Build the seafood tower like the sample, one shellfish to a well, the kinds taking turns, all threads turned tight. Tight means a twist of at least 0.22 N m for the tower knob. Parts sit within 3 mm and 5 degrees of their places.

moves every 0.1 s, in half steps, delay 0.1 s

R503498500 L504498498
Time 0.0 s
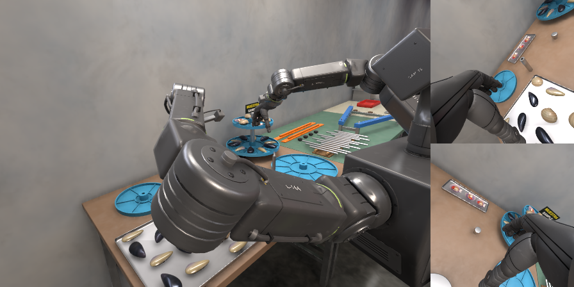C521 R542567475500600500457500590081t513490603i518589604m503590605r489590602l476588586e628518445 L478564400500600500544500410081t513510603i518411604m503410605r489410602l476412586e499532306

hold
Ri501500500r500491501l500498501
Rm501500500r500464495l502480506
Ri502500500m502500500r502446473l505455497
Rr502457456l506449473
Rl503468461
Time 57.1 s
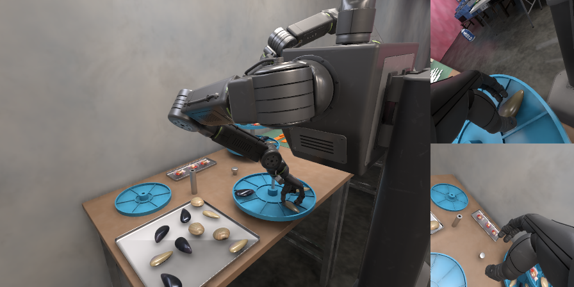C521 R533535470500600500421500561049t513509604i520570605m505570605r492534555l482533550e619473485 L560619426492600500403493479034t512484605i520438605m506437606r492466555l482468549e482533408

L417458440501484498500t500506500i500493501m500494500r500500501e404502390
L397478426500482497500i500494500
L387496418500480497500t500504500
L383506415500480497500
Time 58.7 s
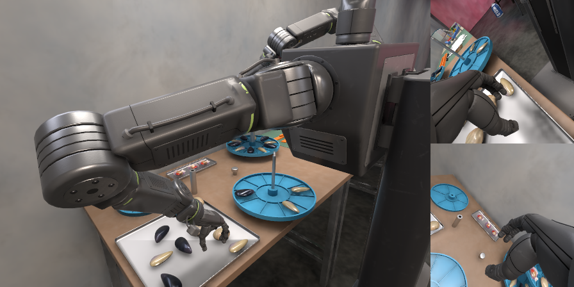C521 R532535469500600500421500561049t513509604i520570605m505570605r492534555l482533550e619473485 L493620378499600499419499442046t512490605i520432605m506432606r492466556l482468550e461526316

L385512419501482498500
L397510426500482500500
L416510439500486500500
L433506453502490501500
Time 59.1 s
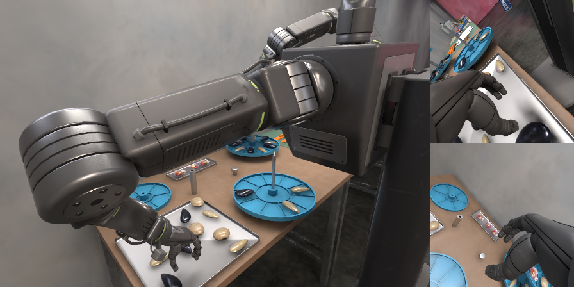C521 R532535469500600500421500561049t513509604i520570605m505570605r492534555l482533550e619473485 L475622366500600500425500434046t512490605i520432605m506432606r492466556l482468550e467523306

L458504469
hold
L492500494
hold
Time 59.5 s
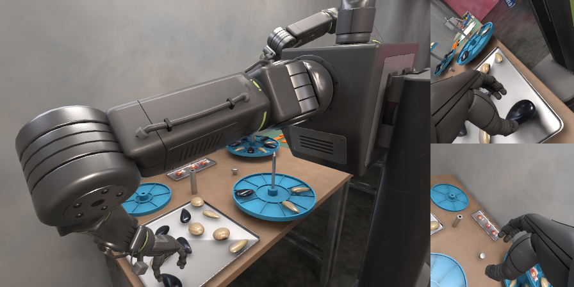C521 R532535469500600500421500561049t513509604i520570605m505570605r492534555l482533550e619473485 L468622361500600501427501432046t512490605i520432605m506432606r492466556l482468550e469522304

hold
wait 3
L506498502
hold
hold
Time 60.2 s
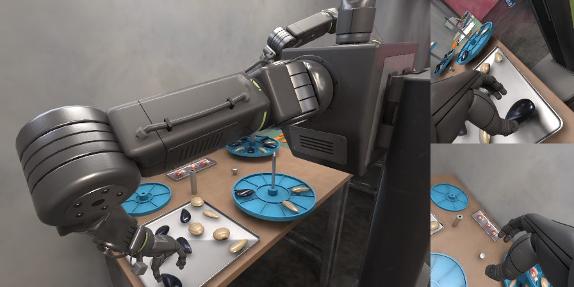C521 R532535469500600500421500561049t513509604i520570605m505570605r492534555l482533550e619473485 L468623361500600501427500432046t512490605i520432605m506432606r492466556l482468550e468522304

hold
hold
L503516500
L504532498
L504546498
